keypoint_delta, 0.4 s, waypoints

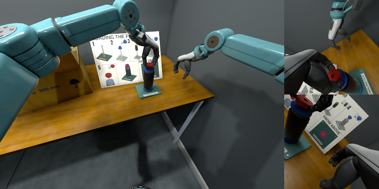R 218 292 474, 0 100 0, -44 0 90, 50, tips 15 14 125, 21 79 125, 4 80 126. L 37 219 445, 0 100 0, -77 -1 -64, 36, tips 19 -23 124, 21 -74 125, 4 -75 124. Base. Camera 394, 0 69 72, 100 0 0

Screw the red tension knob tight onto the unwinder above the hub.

R500500500t500499500i500500500m500500499 L500478501485500486514500512t497514500i500489501m500490501
